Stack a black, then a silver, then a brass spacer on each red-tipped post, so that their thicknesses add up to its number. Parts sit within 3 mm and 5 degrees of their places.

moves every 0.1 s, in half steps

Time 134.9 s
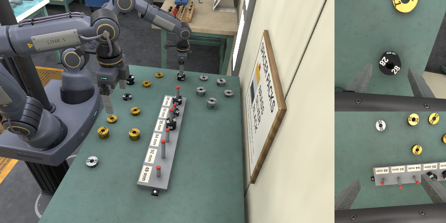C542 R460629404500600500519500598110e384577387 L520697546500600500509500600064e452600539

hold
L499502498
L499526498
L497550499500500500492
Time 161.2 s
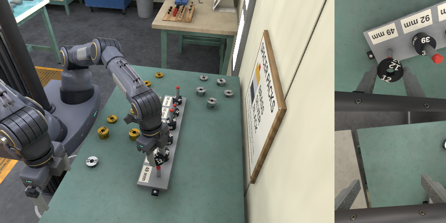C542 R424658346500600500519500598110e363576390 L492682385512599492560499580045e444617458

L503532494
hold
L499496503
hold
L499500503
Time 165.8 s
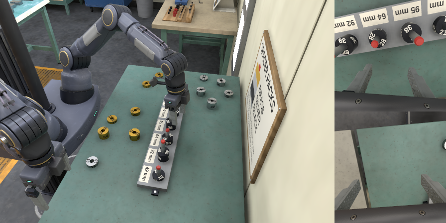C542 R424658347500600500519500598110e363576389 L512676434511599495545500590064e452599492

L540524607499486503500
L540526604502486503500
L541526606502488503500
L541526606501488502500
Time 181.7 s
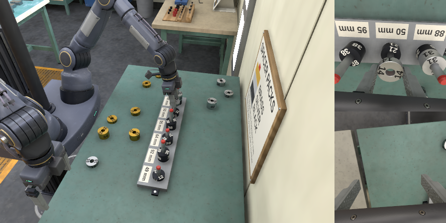C542 R424658347500600500519500598110e363576389 L509687468520598495524500597044e444588513

L498524501
L498534501
L498544501
L498538501
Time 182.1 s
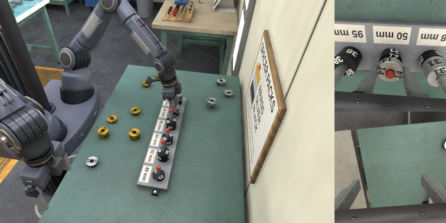C542 R424658347500600500519500598110e363576389 L509695468520598495524500597044e447591511

L498526501500500500520
hold
hold
hold
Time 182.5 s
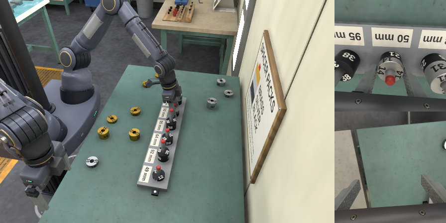C542 R424658347500600500519500598110e363576389 L509697468520598495524500597054e449592510

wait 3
L499500503
hold
hold
L498498501
L498496501
L498480501
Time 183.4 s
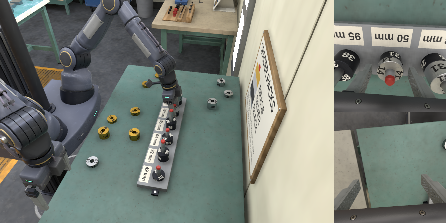C542 R424658347500600500519500598110e363576389 L509697468520598495524500597064e449592510

L501460502
L506440503
L517432509
L541450518500498500500
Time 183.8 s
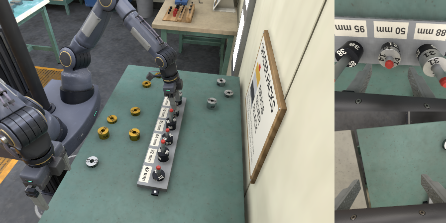C542 R424658347500600500519500598110e363576389 L511687469520598495524500597064e445589512

L564478530
L581510536500498500500
L592524541500496500500
L597530543
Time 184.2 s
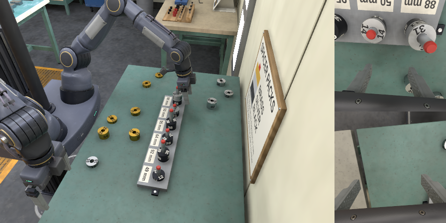C542 R424658347500600500519500598110e363576389 L527686475520598496522500597064e453596513

L597528543499496498500
L598528540499496498500
L592524539
L578520533
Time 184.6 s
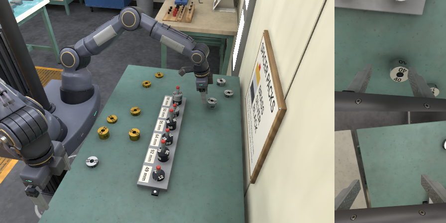C542 R424658347500600500519500598110e363576390 L545692482520598496520500598064e465611512

L560512527501498497500
L531506514
L510500506
hold
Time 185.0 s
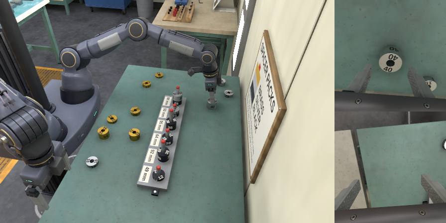C542 R424658347500600500519500598110e363576390 L555694487520598496519500598064e470620511

hold
L498526501
L498550501500500500492
L497554502
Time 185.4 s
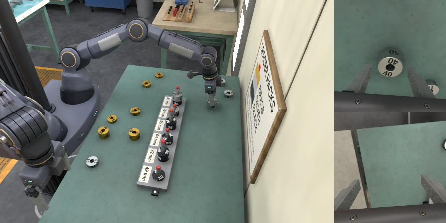C542 R424658347500600500519500598110e363576390 L555700487520598496519500598064e471622511

L498534501
L498518501
hold
hold
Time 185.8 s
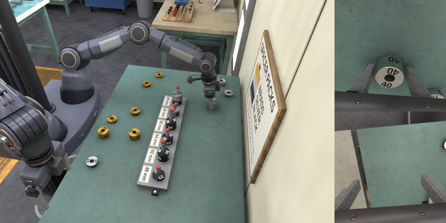C542 R424658347500600500519500598110e363576390 L555705487521598496519500598056e471624511

L498498501500500500469
hold
L498498501
hold
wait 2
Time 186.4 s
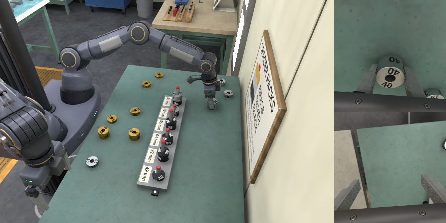C542 R424658347500600500519500598110e363576390 L555704487520598496519500598044e471624511

L496478500
L495452499
L489418493
L477396485e477450504
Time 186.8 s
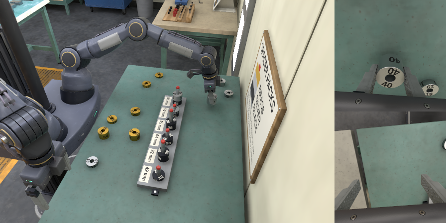C542 R424658347500600500519500598110e363576390 L554694486520598497519500598044e470619511

L460390472
L446402460500502500500
L432424447500504500500
L422438439500504500500
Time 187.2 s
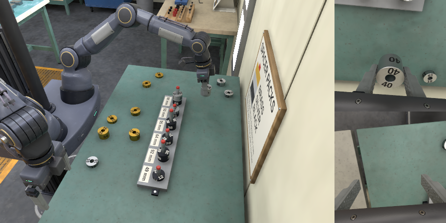C542 R424658347500600500519500598110e363576390 L542676477521598496521499598044e461605511

L416458436498506501500
L408470431498506501500
L407482429500506500500
L408486431500506500500
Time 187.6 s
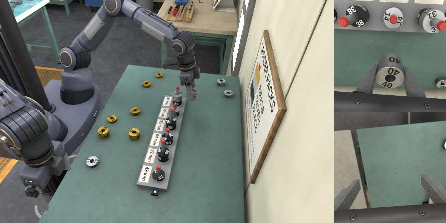C542 R424658347500600500519500598110e363576390 L524671462521598495525499597044e451594509

L408488431
L409488433500504500500
L425494444500504500500
L446498460
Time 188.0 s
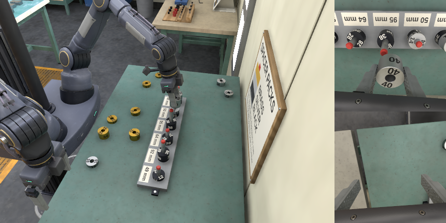C542 R424658347500600500519500598110e363576389 L508670449521598495527499596044e443588505

L469500479
hold
hold
hold
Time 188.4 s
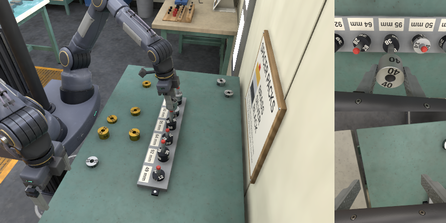C542 R424658347500600500519500598110e363576389 L505670447520598495527500596044e442587504

L499504503
L499514503
L498520504
L498520504
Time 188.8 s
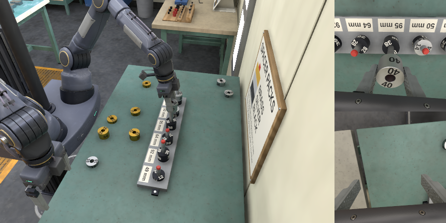C542 R424658347500600500519500598110e363576389 L505674447520598495528500596044e443588503

L497522502
L499528503
L499538503
L499548503
